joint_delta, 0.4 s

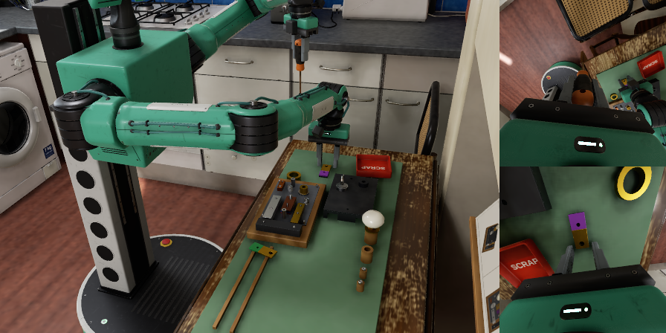R joints 91 -5 -100 74 94 -80 -13, 561 161 775, 0 1 -100, -100 -4 0, 35. L joints 129 73 -101 121 113 -106 104, 422 368 1022, 1 -1 -100, 81 -59 1, 31. Torso joints 479. Base. Camera 786 -1013 1469, -32 80 -51, 94 35 -5

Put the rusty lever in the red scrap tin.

R537518521525528474504500 L500500500500500500501469 B500500500
